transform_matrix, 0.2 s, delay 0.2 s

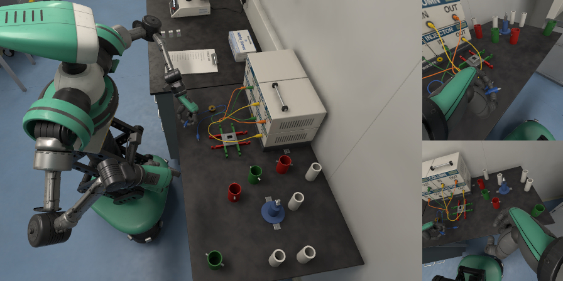R 391 -272 269, -11 68 -73, 94 -16 -30, 14, tips 17 27 106, 17 67 108, 7 44 74, -10 40 66, -21 40 59. L 398 52 71, -18 -50 -85, -97 25 6, 1, tips 18 -35 106, 18 -57 108, 7 -45 61, -10 -43 55, -22 -42 50. Base. Camera 585 -685 1016, -6 58 -82, 100 9 -1
right matrix: 0.316 0.942 -0.115 0.391 0.720 -0.160 0.675 -0.272 0.617 -0.296 -0.729 0.269; gripper: 0.014; thumb: 0.017 0.027 0.106; index: 0.017 0.067 0.108; middle: 0.007 0.044 0.074; ring: -0.010 0.040 0.066; little: -0.021 0.040 0.059
left matrix: -0.182 -0.967 -0.178 0.398 -0.831 0.248 -0.497 0.052 0.525 0.057 -0.849 0.071; gripper: 0.001; thumb: 0.018 -0.035 0.106; index: 0.018 -0.057 0.108; middle: 0.007 -0.045 0.061; ring: -0.010 -0.043 0.055; little: -0.022 -0.042 0.050
base: 0.000 0.000 0.000

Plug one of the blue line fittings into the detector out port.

right matrix: 0.316 0.942 -0.114 0.390 0.721 -0.160 0.675 -0.272 0.617 -0.296 -0.729 0.269
left matrix: 0.111 -0.984 -0.137 0.395 -0.852 -0.024 -0.523 0.093 0.511 0.175 -0.841 0.128; gripper: 0.000; thumb: 0.022 -0.061 0.088; index: 0.024 -0.032 0.088; middle: 0.007 -0.045 0.062; ring: -0.010 -0.043 0.056; little: -0.022 -0.042 0.051
